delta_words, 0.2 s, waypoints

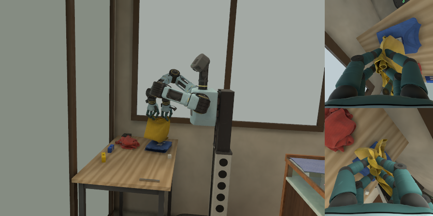R -54 395 1960, 9 91 40, 79 -31 53, 1, tips 19 -19 129, 19 -2 129, -19 6 132, -19 -10 132. L 53 394 1932, 9 91 40, -57 37 -73, 0, tips 18 17 129, 19 1 130, -19 -4 131, -19 7 132. Base. Camera 1450, 1 16 99, 100 -4 0

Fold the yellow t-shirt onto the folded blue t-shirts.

R up 1 away 1 tipaway 0 close 1t500522490i500470475m500463471r500539472 L away 1 tipaway 0t501477489i500531473m500535471r500463472 B500500500
